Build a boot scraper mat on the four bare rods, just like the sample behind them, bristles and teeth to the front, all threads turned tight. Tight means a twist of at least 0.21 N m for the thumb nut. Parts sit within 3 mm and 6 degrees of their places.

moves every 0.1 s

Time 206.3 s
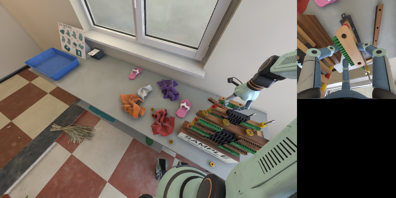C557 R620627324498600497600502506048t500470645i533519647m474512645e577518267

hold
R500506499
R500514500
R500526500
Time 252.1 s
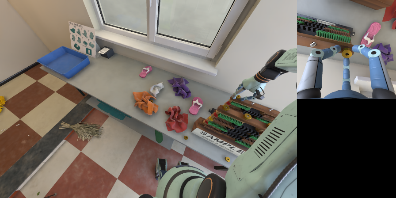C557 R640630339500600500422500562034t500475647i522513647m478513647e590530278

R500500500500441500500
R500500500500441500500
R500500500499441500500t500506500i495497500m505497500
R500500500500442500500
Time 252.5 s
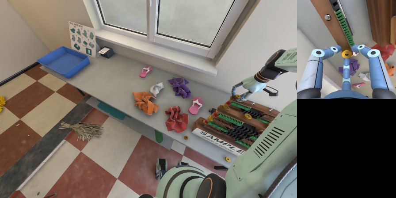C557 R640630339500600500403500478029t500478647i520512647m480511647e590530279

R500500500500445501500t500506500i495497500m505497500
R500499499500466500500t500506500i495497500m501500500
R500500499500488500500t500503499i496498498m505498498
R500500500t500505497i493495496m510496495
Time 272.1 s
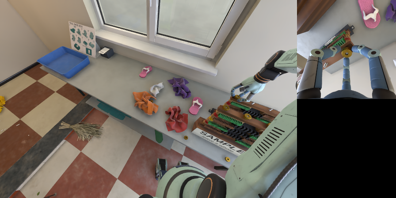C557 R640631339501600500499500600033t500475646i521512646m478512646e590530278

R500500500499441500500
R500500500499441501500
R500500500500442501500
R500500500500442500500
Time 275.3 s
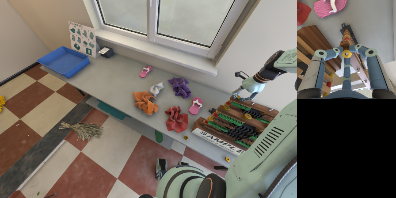C557 R640631339500600500600500494021t500482646i519504645m485512646e590531279

R502499500500559499500i475499488m517482487
R502499500500559499500i474500488m516480487
R502499500500560499500m515478487
R502499499500559499500
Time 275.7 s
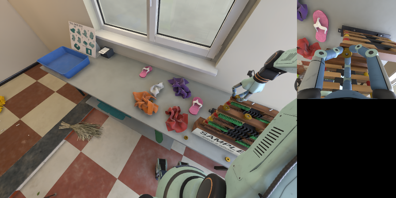C557 R640631339500600500559500419021t500482646i518506645m486513646e590531279

R502499499500560499500i475500488m514477487
R501500499500560499500i476501490m514474487
R499499498500560499500i477504491m512471486
R499499499500556499500
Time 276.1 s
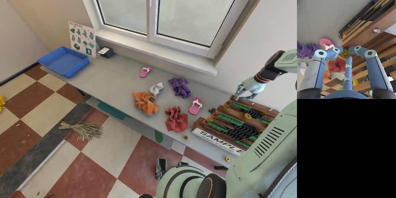C557 R641631339500600500474500403020t500481647i514506644m487515646e590531279

R498500501500535500500t501519491i481502492
R499500501500513500500
R499500501
R499500501500501500500
Rt501515493i488496494m512479490
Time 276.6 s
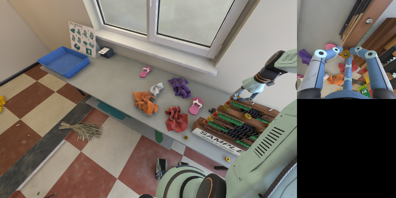C557 R640631339500600500455500411020t500481647i512510645m488515646e590530279

Rt500505498i495499498m504494498
Rt500499500i501501500m499500500
Rt500497500i502502500m496501500
Rt500495500i503503500m494501500
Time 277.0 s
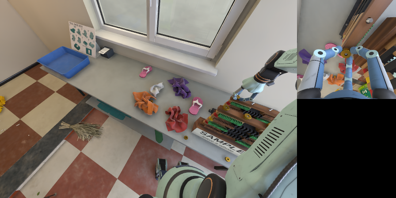C557 R640631339500600500455500411026t500478647i516511645m486517646e590530279

Rt500491499i508505500m490501500
Rt500494499i509505500m490499500
Ri506502501m493497500
hold
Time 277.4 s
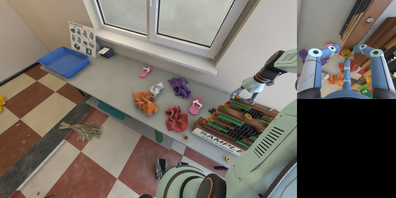C557 R640631339500600500455500411040t500471646i524515646m476515646e590530279

R500498500t500501500i501499501
R500496500
hold
hold
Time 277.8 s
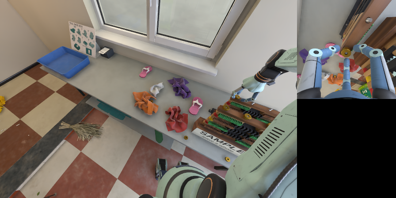C557 R640630339500600500455500411040t500472646i524514647m476515646e590530278

hold
R500495500
R500486499t500497500i502501500m498501500
R497469494
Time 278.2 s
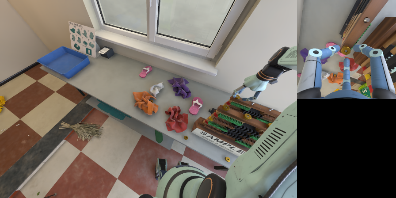C557 R640627339500600500455500411041t500472646i525514647m476515646e589529278

R494454487
R489450476500495500500
R485453466500488500500
R483459459500482501500
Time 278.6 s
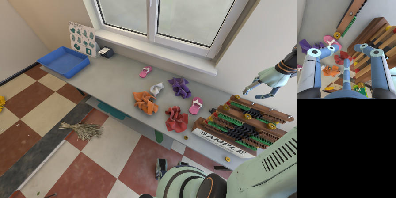C557 R635604327501600501466501406045t500469646i526515647m474516646e581518266

R483467455500478501500
R483476453500475501500
R484482452500473501500
R484487451500472500500
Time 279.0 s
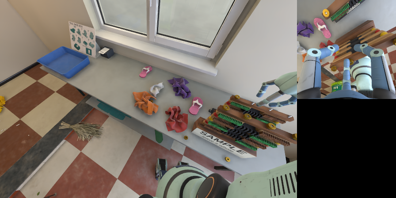C557 R628594306500600502503502400045t500469646i526515647m474516646e568508249

R485491451500471500500
R486494452500469500500
R488497453500468500500
R491503455500468500500
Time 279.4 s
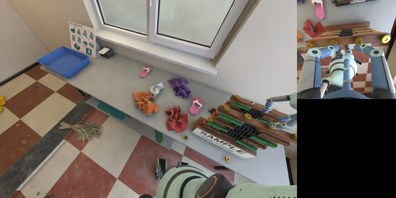C557 R622592286500600504547503412045t500469646i526515647m474516646e555505237

R493510456500467500500
R496516456500467500500
R498519458500467500500
R499521460500467499500
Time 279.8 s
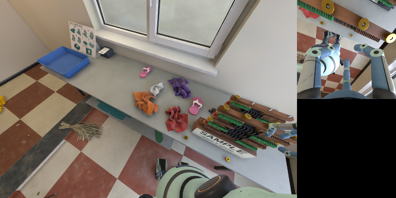C557 R621599267499600505584504445045t500469646i526515647m474516646e547504233

R499523461500467499500
R500527465501467499500
R502531471501466499500
R504537481501466498500
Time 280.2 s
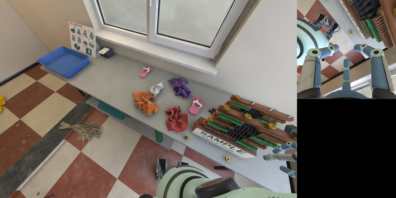C557 R621612253498600506600502493045t500469646i526515647m474516646e548504235

R505541491501467498500
R506544498500468498500
R507547502501469498500
R508549505502470498500
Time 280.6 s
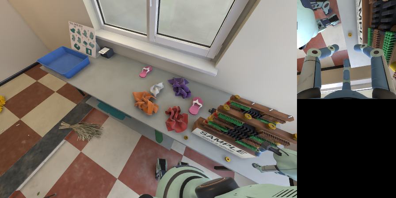C557 R624632252497600507592500540045t500469646i526515647m474516646e564505239

R508549505502471498500
R508551505501472497500
R508553506501473497500
R508555507502476498500
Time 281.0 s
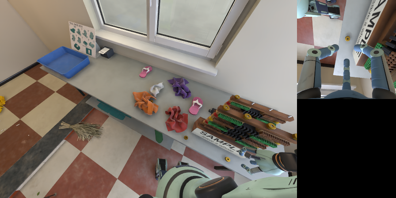C557 R627655255497600507567497574045t500469646i526515647m474516646e587513246

R509556506502479498500
R507551504502483498500
R505543503501488498500
R503531502501494498500
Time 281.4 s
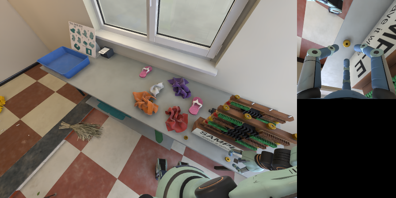C557 R630676256497600508549494587045t500469646i526515647m474516646e609528254

R502519502501498499500
R502507501
hold
hold
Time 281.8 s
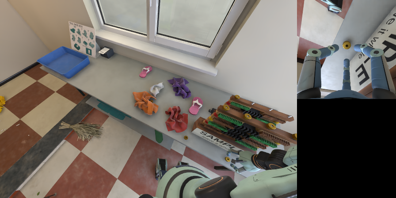C557 R630680256498600509548494587045t500469646i526515647m474516646e613532255

hold
R498507501500499500500
R497514502
R498518503
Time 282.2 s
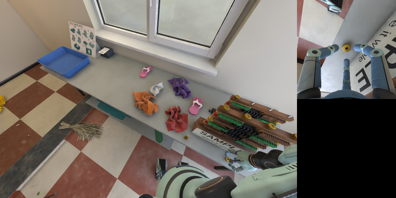C557 R630684257498600508547494588045t500469646i526515647m474516646e615535256

R499518502t500505500i495497500m504497500
R499514501t500511500i490494500m510494500
R499509501t500511500i490494500m510494500
Rt500511500i491495500m510494500
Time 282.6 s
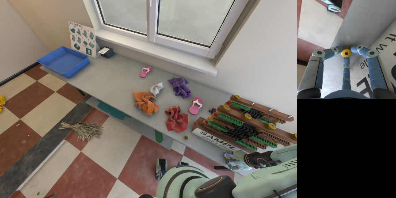C557 R629689257498600508547494588025t500479647i518510647m482511647e620540259

R500501500t500503499i495497498m504498498
Rt500505497i492496496m507496496
Rt500507496i489494494m510494494
hold
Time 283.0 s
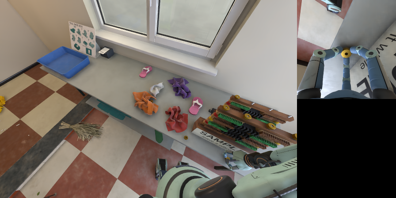C557 R629689257498600508547494588023t500480646i516510646m483510646e620541259

Ri491494495
hold
hold
R500490499
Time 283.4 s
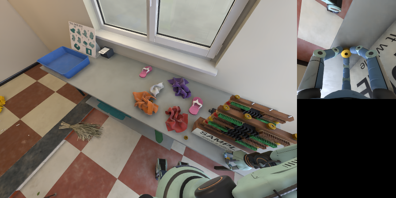C557 R629689257498600508547494588023t500480646i516509646m483509646e620541259

R499479499500499500500
R498465499500497500500
R497455498500495500500
R496447497499492500500
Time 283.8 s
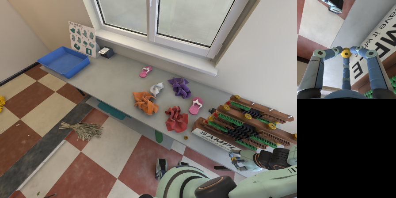C557 R628672257498600509542493590023t500480646i516509646m483509646e609528254

R495444497499488500500
R494443497499484500500
R494443497499482500500
R495443498499481500500
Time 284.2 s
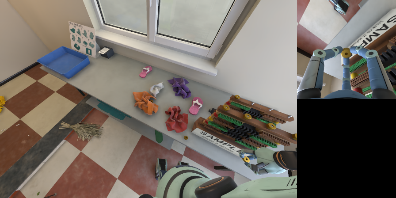C557 R626646256497600507519494598022t500480646i516509646m483509646e585512246

R496445499499479500500
R500445502499477500500
R503447505499477500500
R509448510499476500500
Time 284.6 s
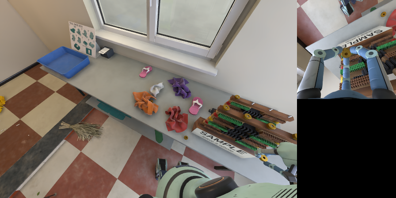C557 R626625256497600505490495599023t500480646i516509646m483509646e564505239

R515450514499475501500i492494496
R520453517500474501500
R523455520500474501500
R527461522500475501500
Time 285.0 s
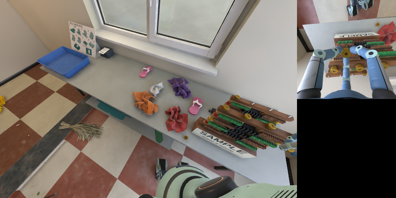C557 R635602264495600501450497586023t500480646i516509646m483509646e561505239

R532467524500474501500
R538476527501474501500
R542485529501474501500
R544496530501475502500
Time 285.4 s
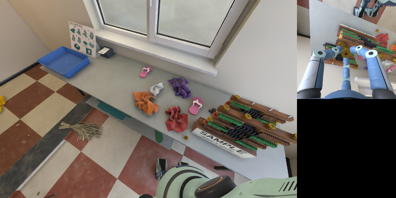C557 R651593275494600499421496561023t500480646i516509646m483509646e574508244

R544507531501476502500
R544516531501477501500
R543522530501478500500
R543526530501480500500
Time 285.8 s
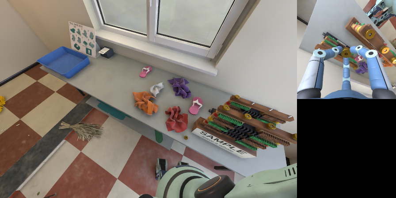C557 R670600288492600496405494531023t500480646i516509646m483509646e595519254

R543527530501482501500
R544528531502484501500
R544529531502486500500
R541527528501490500500
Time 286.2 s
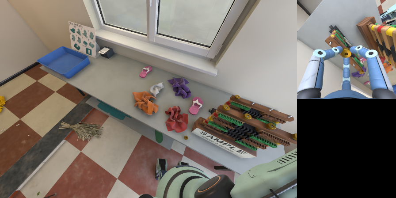C557 R689611301492600495401492509023t500480646i516509646m483509646e615539263

R535523524501494500500
R526517519
R516511512
R507505506
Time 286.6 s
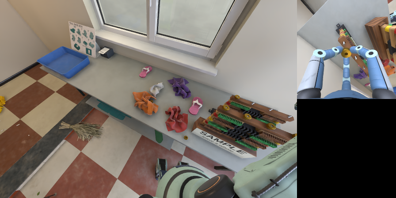C557 R698617307492600495401492506023t500480646i516509646m483509646e627561269

hold
hold
R500500500
hold
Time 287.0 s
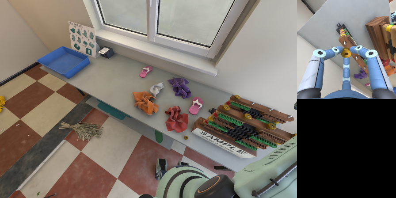C557 R699618308492600495400492506023t500480646i516509646m483509646e628562269

Rt500508496i493494496
R500506499500500499500
R500514498501500497500
R500517498501500497500
